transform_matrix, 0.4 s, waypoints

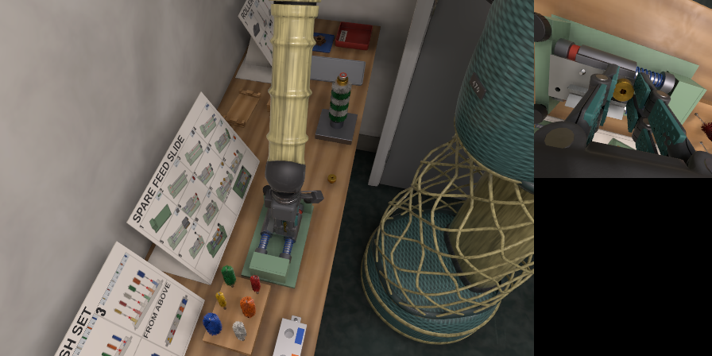R 635 118 100, 0 0 -100, 35 94 0, 22. Base. Camera 694 617 1021, -2 -58 -82, -99 11 -5
matrix: -0.938 0.346 -0.002 0.635 0.346 0.938 0.004 0.118 0.003 0.003 -1.000 0.100; gripper: 0.022
base: 0.000 0.000 0.000

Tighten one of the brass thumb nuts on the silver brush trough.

matrix: -0.476 0.879 0.002 0.636 0.879 0.476 -0.001 0.118 -0.002 0.001 -1.000 0.102; gripper: 0.013
